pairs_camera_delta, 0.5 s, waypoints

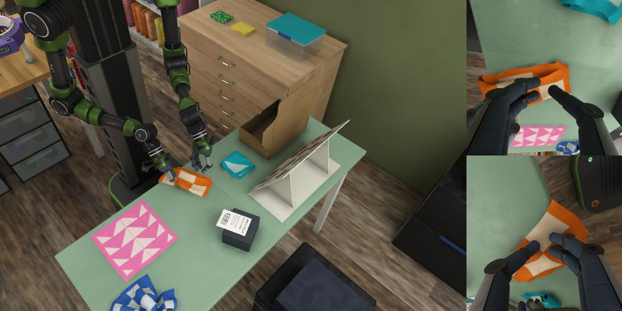R -265 94 1455, 24 62 75, -42 -63 65, 13, tips 0 -15 146, 12 16 147, -12 14 147. L -136 55 1432, -10 81 58, 77 43 -47, 11, tips 0 15 146, 12 -14 147, -12 -14 146. Base. Camera 1204, 2 -64 -77

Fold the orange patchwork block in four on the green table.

R: position x=+0 y=+2 z=+2 rotation rx=+0.1 ry=+0.0 rz=+0.0 grip=+3 thumb thumb_x=+0 thumb_y=+0 thumb_z=+0 index index_x=+0 index_y=+5 index_z=+2 middle middle_x=+0 middle_y=+1 middle_z=+0 | L: position x=-1 y=+72 z=-5 rotation rx=-0.1 ry=+2.6 rz=+3.2 grip=+1 thumb thumb_x=+0 thumb_y=+0 thumb_z=+0 index index_x=+0 index_y=+0 index_z=+0 middle middle_x=+0 middle_y=+0 middle_z=+0 | base forward=+0 left=+0 turn_left=+0.0
